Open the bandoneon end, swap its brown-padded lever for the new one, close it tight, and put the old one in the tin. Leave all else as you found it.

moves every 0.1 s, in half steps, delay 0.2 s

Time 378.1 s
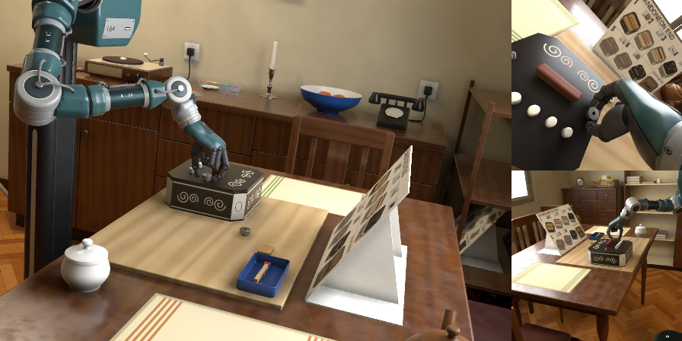C516 R479609608499600499600501492031t515524624i524570626m506570625r490540566l479538559e382567573

R501492504503408500500e545396441
R500494500503412500500e553408458
R499496498503414500500
R498496501503414500500
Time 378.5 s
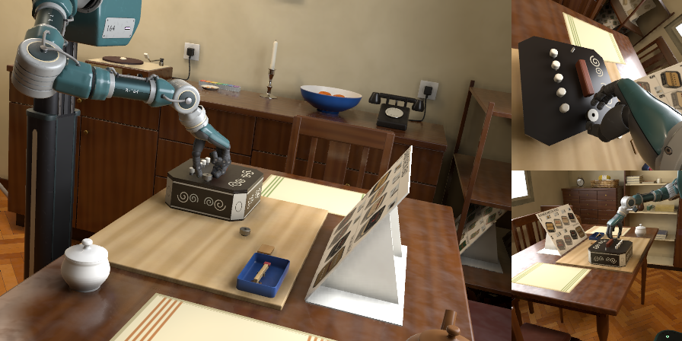C516 R480608609499600499580501560031t515524624i524570626m506570625r490540566l479539559e387548560

R498498507501404502500
R500500506501392502500e584502531
R500502506501384502500
R498504507501380502500
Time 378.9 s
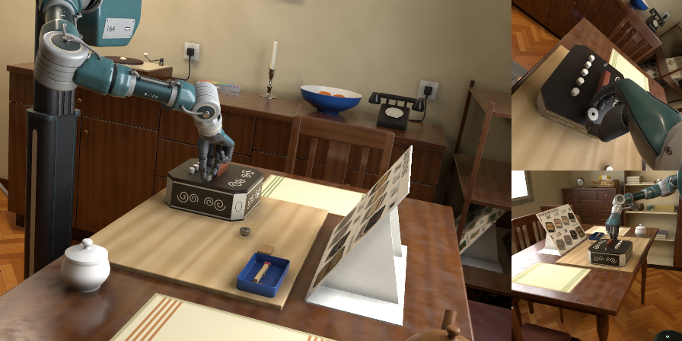C516 R479607609500600499524501597030t515524624i524570626m506568625r490540566l479539559e399542560

R495504507500378503500
R497502503498378501500i500497500m500498500e593484557
R497504503498378501500t500504501i500494500m500495500
R496502501497380503500i500494500m500495500
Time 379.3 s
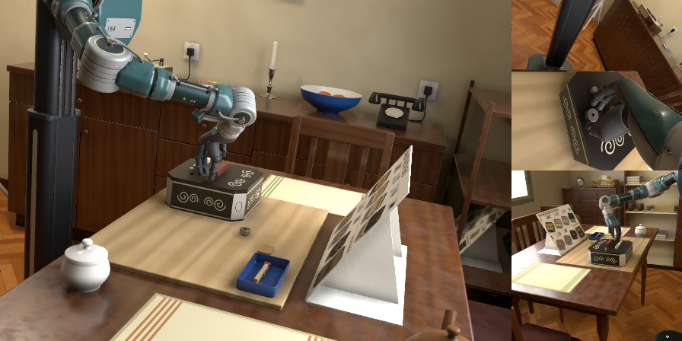C516 R479608609501600501440500580031t515524624i524570626m506569625r490540566l479539559e419542569

R496502501497394503500t500504500i500494500m500495500e553478541
R497500503497412503500t500500499i500494500m500495500e543464526
R498500501497444500500i500494500m500495500
Ri499498500m500495500
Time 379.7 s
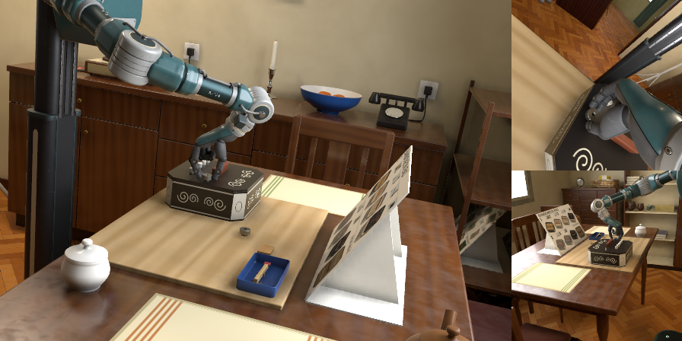C516 R479609609500600501401500511022t515526625i524562626m506563625r490540566l479539559e433538579

R499500498498496501500i499499499m500495500
R500500500498502501500m500494500
R500500503500526500500t500506499i500493498m500498498
R501500502499558498500t501513498i499490498m499495497r500500497l500501498
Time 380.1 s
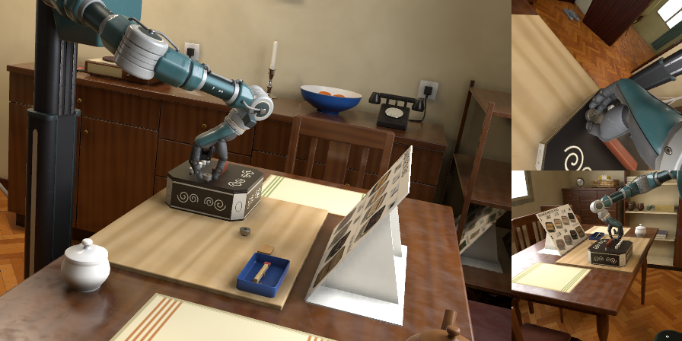C516 R479609609499600500400499494020t515525624i524561626m506558626r490540566l479539559e436535581

R501500502499590498500t502519495i498487496m499492494l501500497e472512476
R501500502499610498500m499491495l501501497
R501500502499620498500t504518495i497487496m500490496r500500497l501501498
R500500500500622497500l500500498
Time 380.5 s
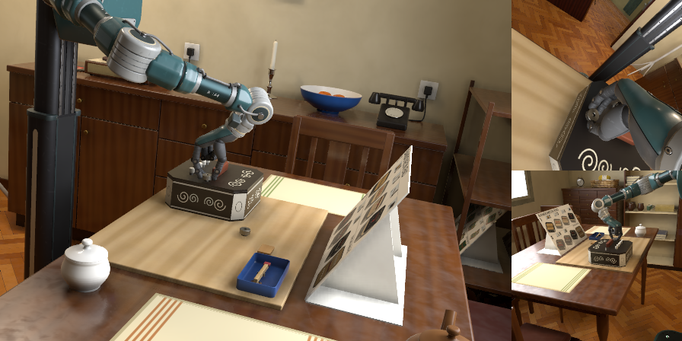C516 R479609610500600500409500541016t513527624i524559626m506558625r490540563l479539557e432537578

R502500499500622497500r500500497l500500498
R500500497500622500500
R499500496500620500500t505519495r500500497l500501498e402500449
R497500497500618497500
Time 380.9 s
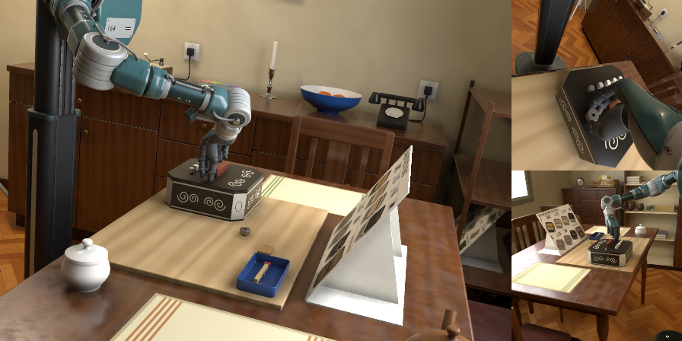C516 R480609610500600499474501597016t513527624i524559626m507557625r491540560l479540554e416541567

R497500497500606497500
R496500498500592497500r499501498l500501498
R494502500499582498500
R493500501500578500500e450530503
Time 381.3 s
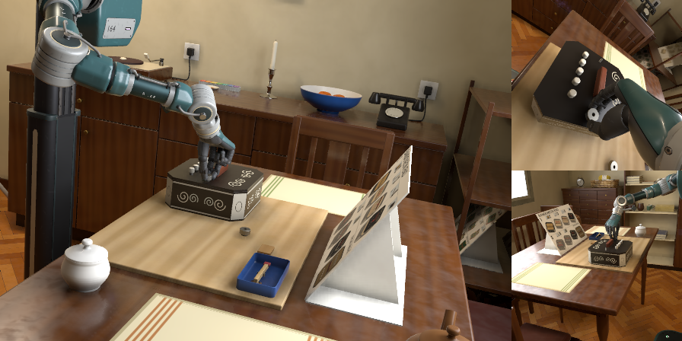C516 R480609609499600500552501585016t514528624i524560627m507558626r491540558l479540552e398540559

R494500502500580500500t505518495r500502499e444566521
R494500502499582498500e447588540
R494500502499590498500e455606564
R494500502499604498500
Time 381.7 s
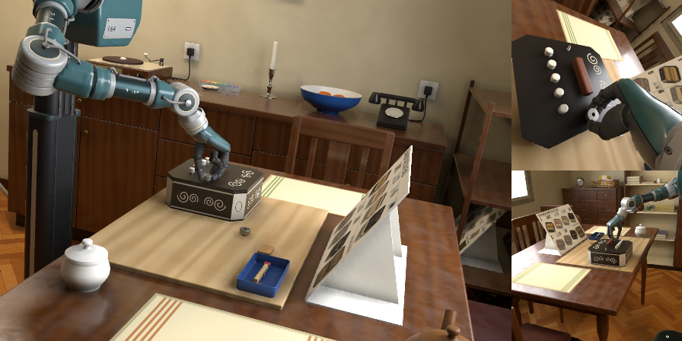C516 R480609609499600500591501542016t514528624i524560627m507558626r490542556l478541551e388546559

R494500502499616498500
R494500502497620500500
R495500504497614500500t502509498i499493498m499495498
R495500504499598498500t499500500i500499500m500501500
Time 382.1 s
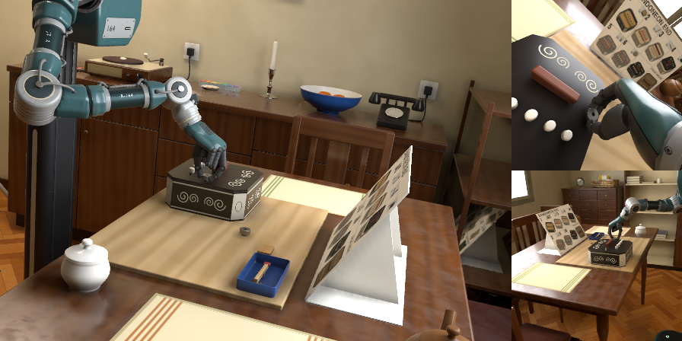C516 R480609608500600500594500467016t515528624i524560627m507558626r490543556l478541551e382567573

R495500504499568498500t499499500i500501500
R497500505498532501500t500499500i499502500m500502500
R498500504t501498500i499502500m500502500
Rt501497500i499502500
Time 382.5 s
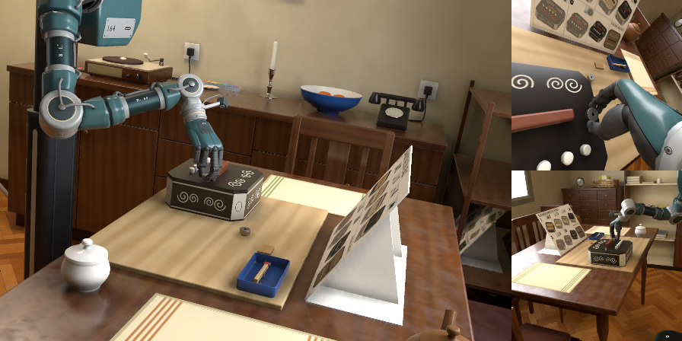C516 R479609608500600500559500419020t514526624i525562627m507560626r490543556l478541551e390579590

R498500501500482500500t501494500i500510499m500510499r500500503l500500502
R500498503500452500500t500496500i500508498m500509499r500499504l500499503
R500498503500422500500t500499500i500505499r500498507l501498506
R500496503500396500500t500503500i500500499m500501500l500499504e457436408
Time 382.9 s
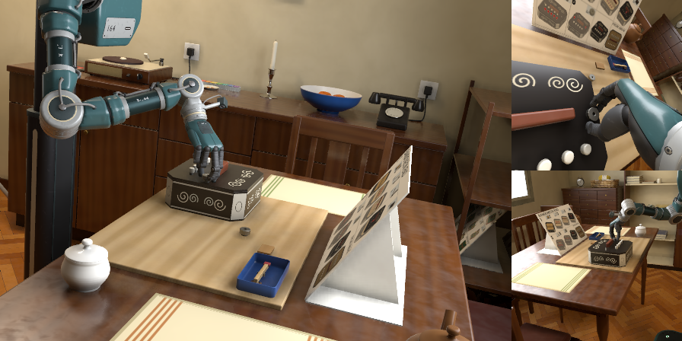C516 R479610608500600500566500425030t515522624i524568627m507566626r490542557l478541552e390579591

R500494503501386502500r500500503l500500503
R500492503501386502500i500499500r500500502l500500502
R501490504503392500500r500500502
R501490504504400499500l500500502e521406432
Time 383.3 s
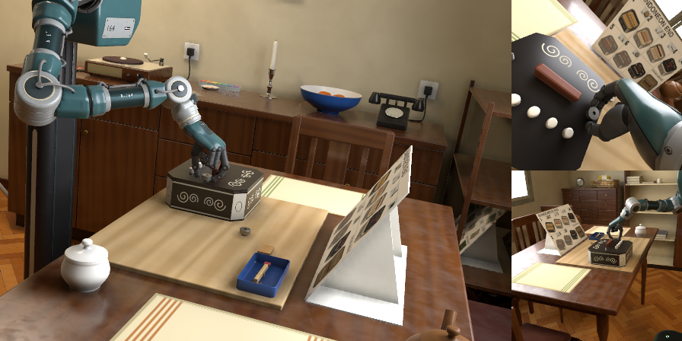C516 R479609608499600499599501490031t515524624i524570625m507570625r490541563l478540557e382567574

R501492504504408499500r500500502e542396438
R500494500502412499500r500499501e552406456
R500496500502414499500l501499501
R500496500503414500500
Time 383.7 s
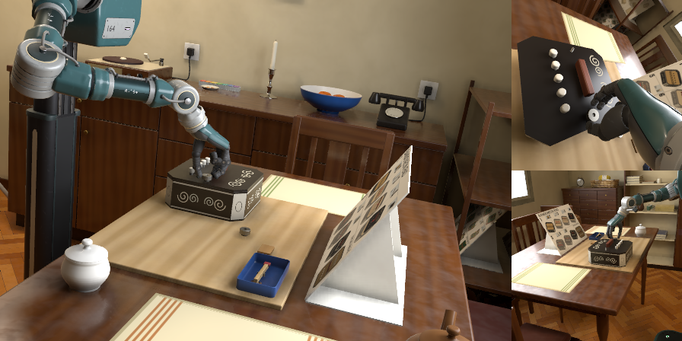C516 R479608609499600499581501559030t515524624i524570626m507569625r490541566l478540559e387548560

R500498506501404502500
R500498506501394502500e583502530
R500500506501384502500
R498502507500380503500m500502500
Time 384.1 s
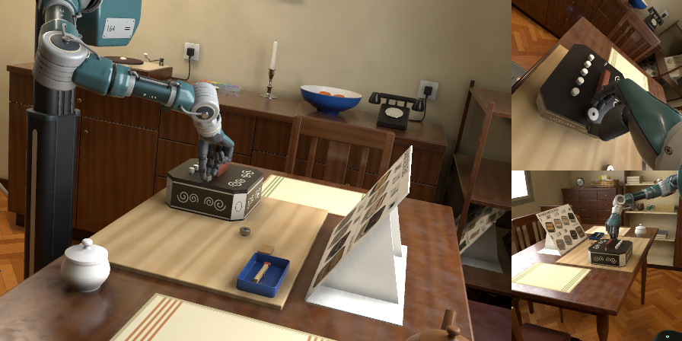C516 R479608609500600499526501597030t515524624i524570626m507568625r490540566l479539560e398542560

R498504507500378503500
R498502504498378501500t500501500i500498500m500499500e594486559
R496502501498380501500t500505500i500494500m500495500
R496502501497380503500
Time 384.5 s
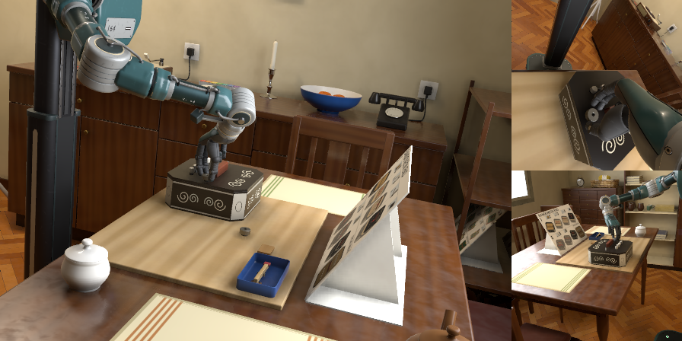C516 R479609609501600501442500581030t515524624i524570626m507569625r490540566l479539560e418542569

R497502503497392503500t500505500i500494500m500495500e557478543
R497500503498408501500t499500500i500494500m500495500e546464527
R497500503498440501500i500494500m500495500
Ri500499499m500495500
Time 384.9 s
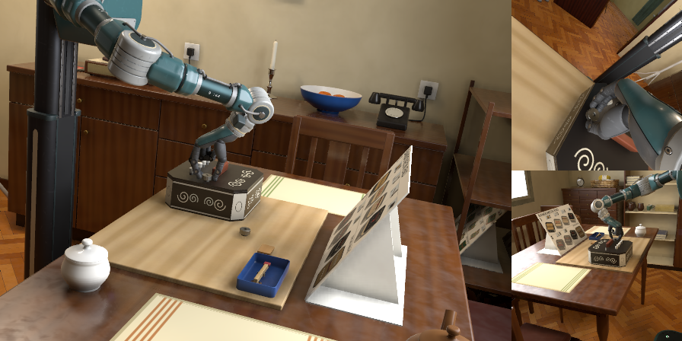C516 R479609609500600501401500513022t516526625i524563626m507564625r490540566l479539560e432538579

R498498501497494500500i500500499m500495500
Rm500495500
Rt501507498i499496499m500499499
R500500503500502500500t502515496i499493498m499496497r500501498l500501498
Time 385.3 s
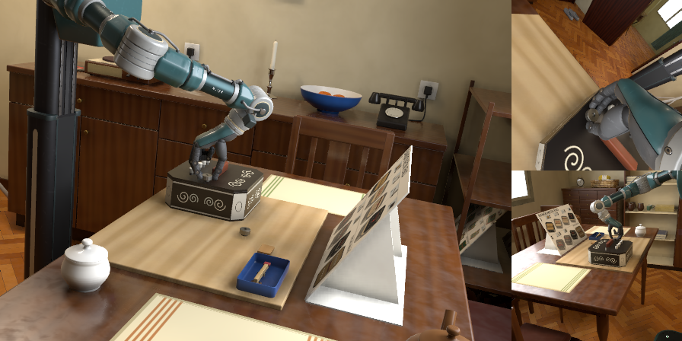C516 R479609609500600500400500494020t515525625i524562625m507559626r490540566l479539560e436535581

R501500502500524500500t502521494i498490497m499492495r500500497l501500497
R501498502500556500500r500500497l501500497e489506491
R500498500499586498500t502514497i499492498m500494497r500500497l501500497
R501498502499606498500t503516496i499491498m500493497r500500497
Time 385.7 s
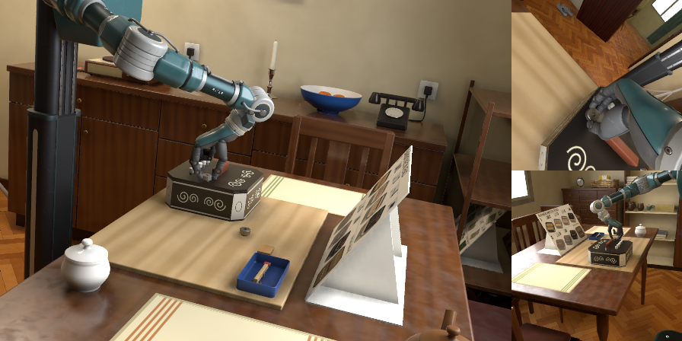C516 R479609609500600500400500506016t514528624i524561625m506558625r490540564l479539558e435536581

R500498500499618498500t503517495i498490497m499492496r500500497l500500498e437516451
R500500500499622498500t504519495m499491496r500500497l500500498
R500500500500622497500l500500498e411510441
R500500500500622497500r500501497l500501498
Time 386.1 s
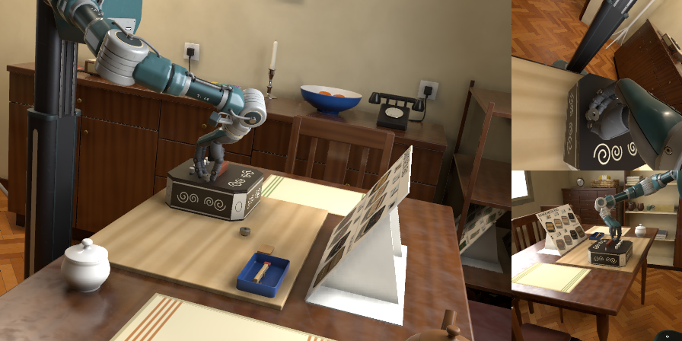C516 R479609609500600499434500575016t513528624i524560626m506559625r491540560l479539555e426538573

R499500498500620497500i499490496l500501498
R499500498500618497500e406492454
R497500500500608497500i498489496r499501499l500501499
R496498498502592499500
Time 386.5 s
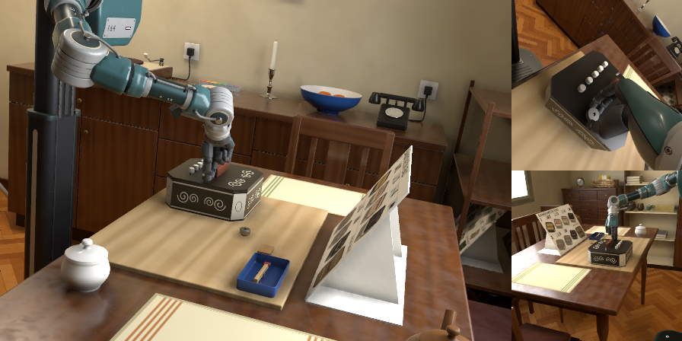C516 R480609609499600499516501599016t514529624i524561625m506559625r491541557l479540552e407540562

R496500501502580499500e452498486
R497500503499578498500r500502499l500501499e449526499
R495500504499580498500e446560517
R495500504499580498500e447584534
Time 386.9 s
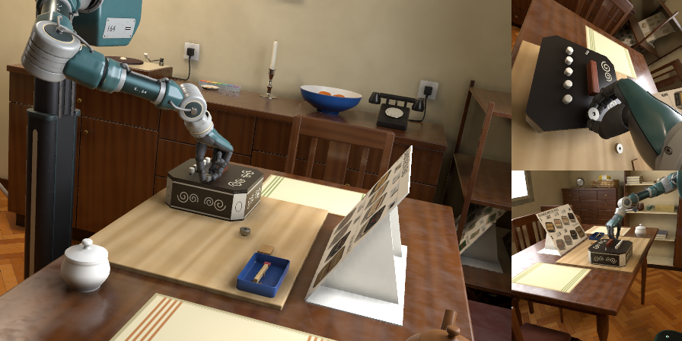C516 R480610609499600500574501568016t514529625i524561625m506559625r490541557l478541551e394538556

R497498503499586498500e456598550
R497500503499600498500
R497500503499610498500
R497500503499616498500
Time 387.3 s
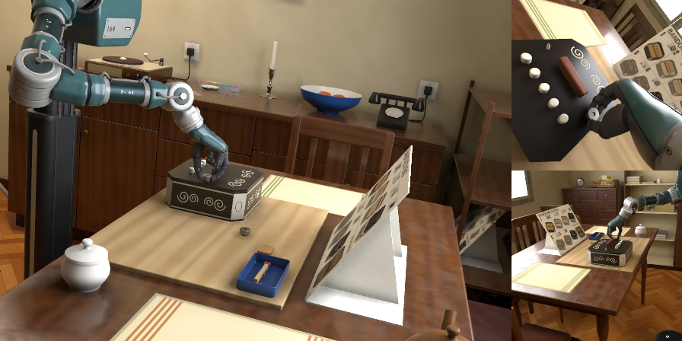C516 R480610608499600500599501512016t514529625i523561625m506559625r490543556l478542551e384554563

R497498503497614500500t502511497i499493498m500494498
R497498503497600500500t500502500i500499500m500499500
R497500503497574500500t500499500i500501500m500501500
R497498503497540500500t500499500i500502500m500502500
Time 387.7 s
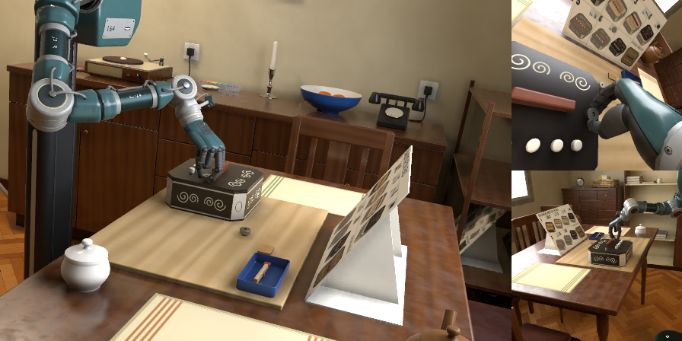C516 R479610608500600501576501436017t514528625i524561626m506559625r490543556l478542551e388571579

Rt501499500i500502500m500502500
Rt501498500i500503500m500502500
R500500503500488500500t501495500i500506500m500508500r500499502l500499502
R501500504500458500500t501496500r500499504l500499503e479476460
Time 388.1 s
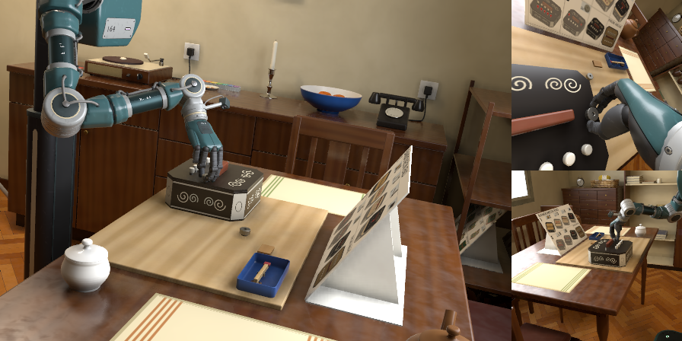C516 R479610608500600500558500418021t514526625i524564626m506561626r490543556l478542551e392577588

R501498504500426500500t500499500r500497505l501498506
R500494503500400500500r500499506l500499504
R500494503501386502500
R500492503501388502500t500501500r500501503l500500502
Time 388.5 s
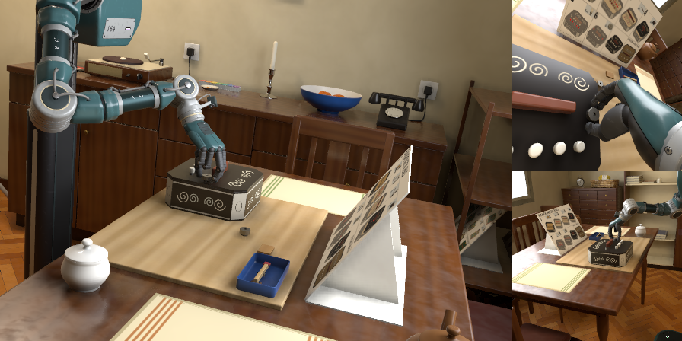C516 R479610608499600500584500446031t515523625i524569626m506569626r490541561l478540555e388572580

R501492504502394499500r500500502e493418433
R501492504502402499500r500500502e510418444
R501492502503410500500l500500501e527420454
R500492503503414500500r500499501e543420464
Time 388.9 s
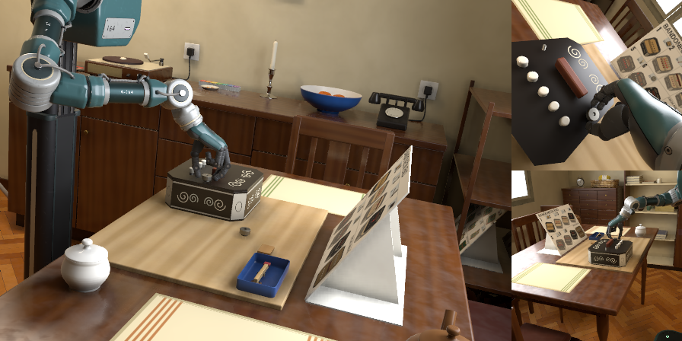C516 R479609609499600499597501523030t515524625i524569626m506569626r490541565l478540558e384557565

R500494500503416500500e549436477
R500496500503416500500l501500501
R501496504503412500500
R500498506503400500500l501499501
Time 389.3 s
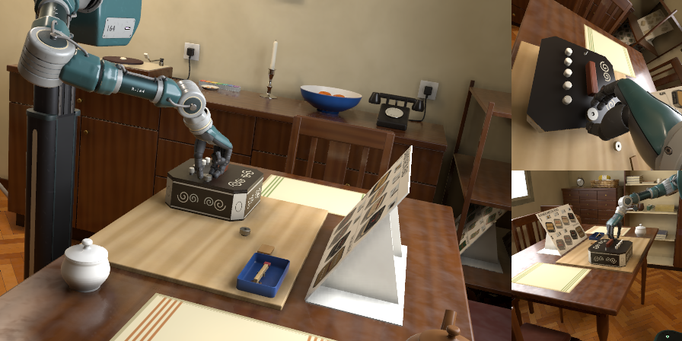C516 R480608608499600499564501576030t515524625i524569626m506569626r490540566l478540558e392541557

R500500506501388502500
R498502507501382502500e598500545
R498502507500380503500m501503500
R497502505498380501500
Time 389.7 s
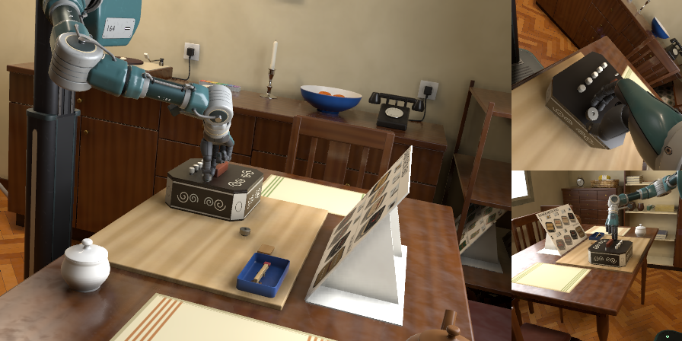C516 R480608609500600500494500600029t515524625i524569626m506567625r490540566l479539559e406542562

R497502503498378501500t500506500i500495500m500496500e587486560
R496504501498378501500t500507500i500494500
R497502503498384501500t500507500i500494500m500495500
R497500503497400503500t500501500i500494500m500495500e548476535
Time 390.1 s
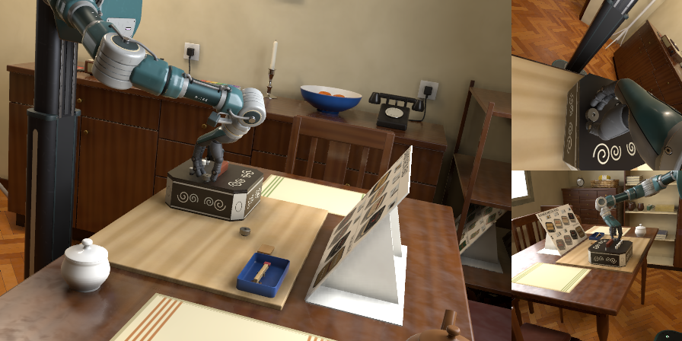C516 R479609609501600501418500558026t515526625i524567626m506568625r490540566l479539559e425540573

R497500503497424503500t499501499i500494500m500495500e541462523
R497500503498458501500t499501499i500498500m500495500
Rm500495500
Rt500510498i499495498m500498499
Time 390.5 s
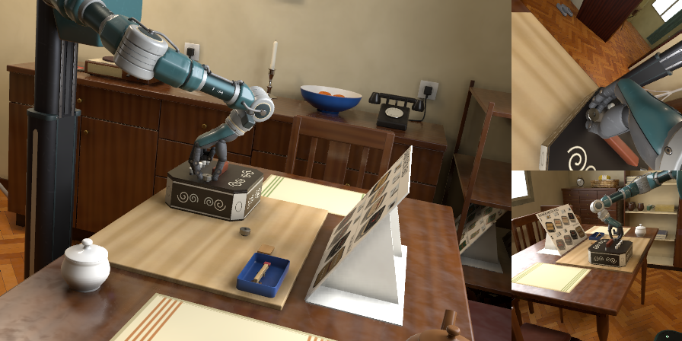C516 R479609609500600500400500497020t516526625i524561626m506562626r490540566l479539559e435535580

R500500503497510500500t500516496i499491497m500496497r500500498l500500498
R500500503497538500500t501518495m500495497r500500497
R500500503499570498500r500500497l501500497
R500500503499598498500m499493497r500500497e464516470
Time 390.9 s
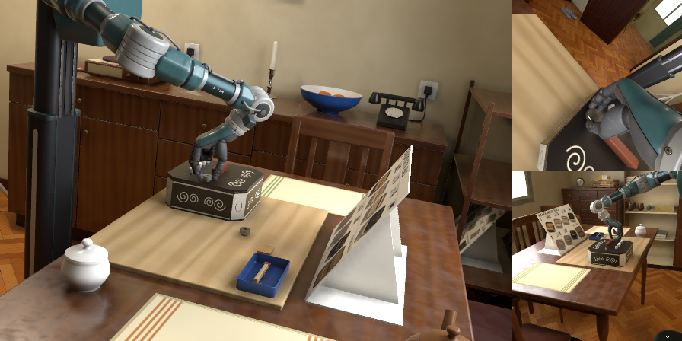C516 R479609609500600500400500500018t516527625i525560626m507561625r490540565l479539558e436534581

R500500503500614500500t502515496i497491497r500500497l501501497
R500500503502618499500t502517496m499492497r500500497
R500500503500620497500t503519495i497490497m500492497r500500497l500500498
R501500502499620498500t503521494i498489496m500491496r500500497l500500498
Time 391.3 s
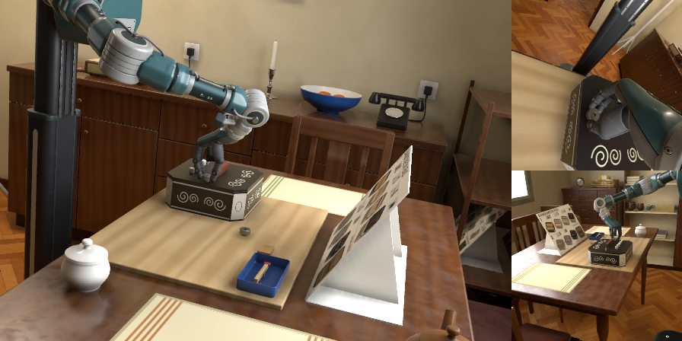C516 R479610609499600500426500568017t515528625i524560626m506561625r490540561l479540555e428538575

R501500502499620498500l500500498
R500500500500618497500r500501498l500501498e405496452
R500500500500612497500t504521493
R500500500499598498500
